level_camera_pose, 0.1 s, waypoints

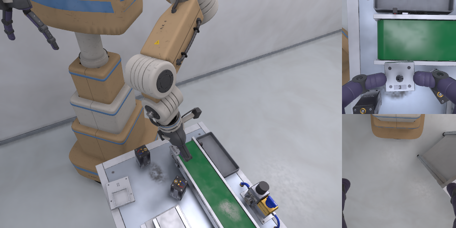R -390 345 571, 0 100 0, 96 0 -28, 126, tips 0 -74 146, 0 74 147. L 44 548 344, 21 97 13, 52 0 -85, 31, tips 0 25 130, 0 -23 131. Camera 1461, 3 75 66, 100 -4 0
R403586393500600500596500472126t500500500i500500500 L511637336521597513552500415031t500500500i500500500

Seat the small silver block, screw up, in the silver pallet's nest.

L506637333522597509538500407017t500495497i500507497
